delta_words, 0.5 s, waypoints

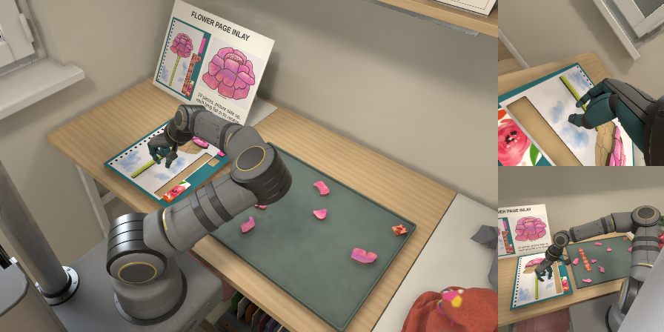R -225 793 799, 0 100 0, -87 0 49, 8, tips 12 24 105, 13 54 106, 5 37 63. Base. Camera 845, 1 71 71, 100 -1 0

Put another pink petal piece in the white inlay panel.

R right 98 near 120 ccw 39 tipleft 2 close 1t500500500i500500500m500500500 B500500500
